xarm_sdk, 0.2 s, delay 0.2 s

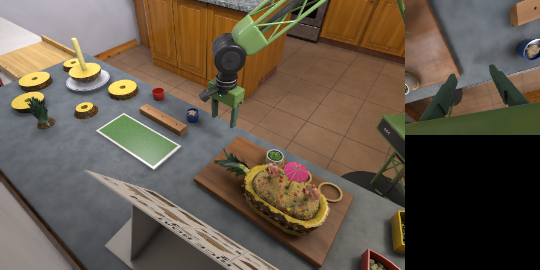R 894 -5 84, 0 0 -100, 67 -74 0, 70. Base. Camera 1017 661 650, -5 -72 -69, -100 8 -1
arm.set_servo_cartesian([893.9, -5.1, 84.4, -179.8, -0.1, 42.1])
arm.set_gripper_position(572)
base.move(0.0, 0.0, 0.0)

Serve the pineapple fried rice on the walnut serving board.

arm.set_servo_cartesian([965.8, -83.6, 78.6, -180.2, 0.1, 45.5])
arm.set_gripper_position(596)
base.move(0.1, 0.0, 0.0)
